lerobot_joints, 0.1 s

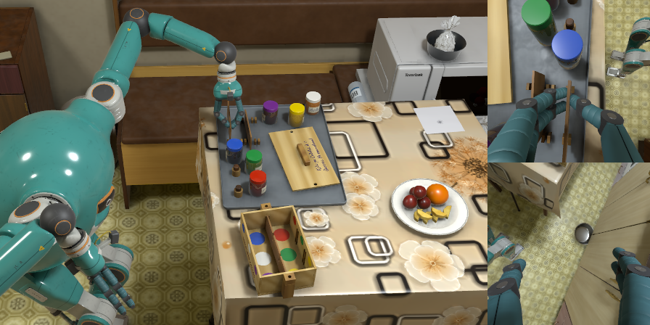R joints -40 82 118 140 117 -97 89, 286 -377 982, 39 -1 -92, 62 -73 28, 126, tips 0 -75 146, 12 74 147, -12 74 147. L joints 119 117 -92 110 -60 69 -154, 449 407 833, 13 -32 -94, -97 -23 -6, 0, tips 0 7 145, 12 -8 146, -12 -8 146. Torso joints 306. Base. Camera 649 -1217 2241, -7 72 -70, 99 12 3
{"right_j1.pos": -40.1, "right_j2.pos": 81.6, "right_j3.pos": 117.9, "right_j4.pos": 139.7, "right_j5.pos": 116.9, "right_j6.pos": -97.5, "right_j7.pos": 89.5, "right_grip.pos": 100, "right_thumb_x.pos": 0.0, "right_thumb_y.pos": -74.9, "right_thumb_z.pos": 145.6, "right_index_x.pos": 11.5, "right_index_y.pos": 73.6, "right_index_z.pos": 146.7, "right_middle_x.pos": -11.5, "right_middle_y.pos": 73.6, "right_middle_z.pos": 146.7, "left_j1.pos": 119.3, "left_j2.pos": 116.9, "left_j3.pos": -91.7, "left_j4.pos": 110.0, "left_j5.pos": -60.4, "left_j6.pos": 69.2, "left_j7.pos": -153.7, "left_grip.pos": 0, "left_thumb_x.pos": 0.0, "left_thumb_y.pos": 7.3, "left_thumb_z.pos": 144.6, "left_index_x.pos": 11.5, "left_index_y.pos": -7.6, "left_index_z.pos": 146.0, "left_middle_x.pos": -11.5, "left_middle_y.pos": -7.5, "left_middle_z.pos": 146.1, "t1.pos": 305.8, "forward.pos": 0.0, "left.pos": 0.0, "turn_left.pos": 0.0}

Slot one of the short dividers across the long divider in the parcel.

{"right_j1.pos": -40.1, "right_j2.pos": 81.6, "right_j3.pos": 117.9, "right_j4.pos": 139.7, "right_j5.pos": 116.9, "right_j6.pos": -97.5, "right_j7.pos": 89.4, "right_grip.pos": 100, "right_thumb_x.pos": 0.0, "right_thumb_y.pos": -74.9, "right_thumb_z.pos": 145.6, "right_index_x.pos": 11.5, "right_index_y.pos": 73.6, "right_index_z.pos": 146.8, "right_middle_x.pos": -11.5, "right_middle_y.pos": 73.6, "right_middle_z.pos": 146.8, "left_j1.pos": 120.0, "left_j2.pos": 117.0, "left_j3.pos": -90.2, "left_j4.pos": 109.6, "left_j5.pos": -60.0, "left_j6.pos": 71.3, "left_j7.pos": -153.1, "left_grip.pos": 0, "left_thumb_x.pos": 0.0, "left_thumb_y.pos": -16.6, "left_thumb_z.pos": 130.0, "left_index_x.pos": 11.5, "left_index_y.pos": 10.0, "left_index_z.pos": 137.0, "left_middle_x.pos": -11.5, "left_middle_y.pos": 11.0, "left_middle_z.pos": 137.0, "t1.pos": 305.8, "forward.pos": 0.0, "left.pos": 0.1, "turn_left.pos": 0.0}
